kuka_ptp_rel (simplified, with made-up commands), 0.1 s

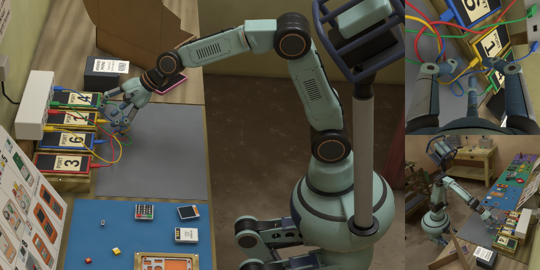R joints 8 8 97 26 21 30, 649 -47 74, 68 4 -73, 40 -86 32, 42, tips 0 -30 147, 25 14 147, -25 14 147. Torso joints 20. Base. Camera 556 1529 1227, -9 -79 -61, -99 5 9

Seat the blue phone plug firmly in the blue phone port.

PTP_REL {A1 -0.91, A2 0.82, A3 -4.87, A4 -5.44, A5 8.41, A6 8.12}
GRIP(55.5)
